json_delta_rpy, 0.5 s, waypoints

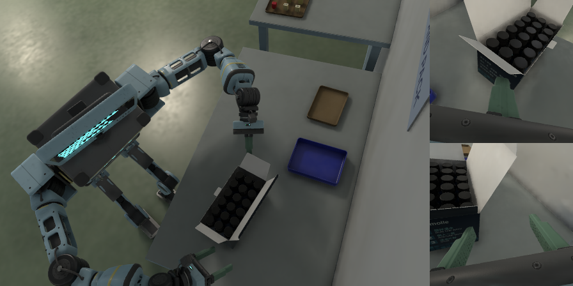R 715 -39 967, 27 86 -43, 92 -9 39, 85. L 547 322 949, 50 -65 -58, -79 -61 -1, 0. Base. Camera 982 -113 2136, -41 28 -86, 75 65 -14

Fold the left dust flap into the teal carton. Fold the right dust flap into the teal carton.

{"right": {"position": {"x": 1.4, "y": 29.1, "z": 14.7}, "rotation": {"roll": 0.4, "pitch": -0.4, "yaw": 0.0}}, "left": {"position": {"x": 8.1, "y": -23.2, "z": 13.2}, "rotation": {"roll": -0.3, "pitch": 0.3, "yaw": 0.5}}, "base": {"forward": -0.1, "left": 0.2, "turn_left": 0.0}}
